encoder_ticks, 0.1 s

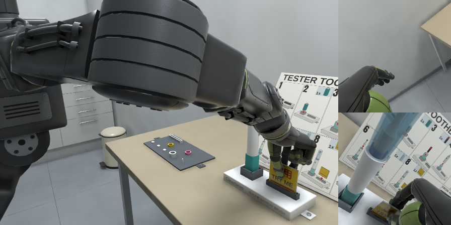R joints 102 79 -123 101 -120 33 -137, 498 -427 78, 8 2 -100, 100 -4 8, 0, tips 15 38 124, 24 52 126, 6 53 125, -10 42 57, -22 42 52. L joints 51 114 -47 118 99 -53 12, 355 469 252, 0 0 -100, -100 0 0, 96, tips 15 12 123, 21 -106 124, 4 -106 125, -13 -107 122, -28 -104 102. Torso joints 425. Base. Camera 17 -721 379, 50 82 -28, 84 -53 -5
3210,2946,652,3203,686,2425,493,0,15,38,124,24,52,126,6,53,125,-10,42,57,-22,42,52,2630,3346,1518,3392,3175,1448,2187,96,15,12,123,21,-106,124,4,-106,125,-13,-107,122,-28,-104,102,425,0,0,2048

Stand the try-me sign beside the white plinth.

3208,2945,651,3202,685,2423,494,2,15,36,124,24,54,126,6,55,126,-10,43,57,-21,41,52,2630,3346,1518,3392,3175,1447,2188,96,15,12,123,21,-106,124,4,-106,125,-13,-107,122,-28,-104,102,425,0,0,2048
